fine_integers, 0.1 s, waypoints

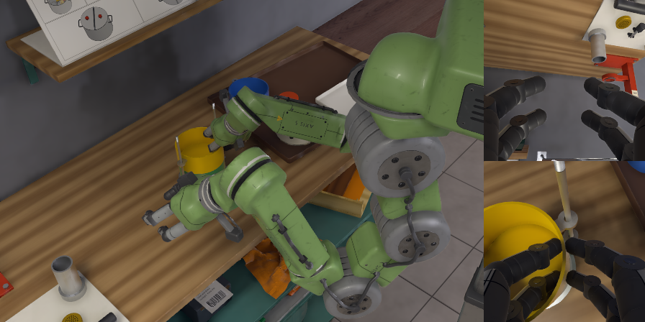R 586 -48 99, 56 -27 -78, -53 -84 -9, 1, tips 18 -8 147, 18 8 146, -18 8 146, -18 -9 147. L 420 322 276, 75 1 -67, -2 100 0, 35, tips 18 26 147, 18 -26 146, -18 -26 146, -18 26 146. Base. Camera -103 784 997, 45 -59 -67, -83 -56 -6
58641,-4814,9940,27487,-8426,9893,78,1800,-839,14651,1842,839,14601,-1842,837,14626,-1842,-861,14656,42037,32187,27634,-209,22984,71,3546,1842,2576,14661,1842,-2569,14647,-1842,-2570,14647,-1842,2570,14647,0,0,0

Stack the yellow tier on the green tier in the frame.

58657,-4866,9913,27515,-8442,9874,371,1800,-1157,14600,1842,1097,14599,-1842,1161,14577,-1842,-1132,14604,42066,32248,27611,-233,22964,69,3602,1842,2643,14688,1842,-2577,14704,-1842,-2577,14704,-1842,2578,14704,2,-1,0
